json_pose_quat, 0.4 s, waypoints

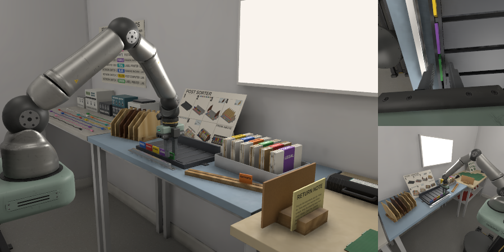R 590 100 843, 0 0 -100, 100 3 0, 26. Base. Camera -142 -975 1238, 60 77 -21, 79 -61 0
{"arm": {"position": [0.590, 0.100, 0.843], "rotation": [0.001, 0.695, 0.719, -0.002], "gripper": 0.026}, "base": [0.000, 0.000, 0.000]}

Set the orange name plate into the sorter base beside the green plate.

{"arm": {"position": [0.598, 0.048, 0.871], "rotation": [0.002, 0.680, 0.733, -0.002]}}
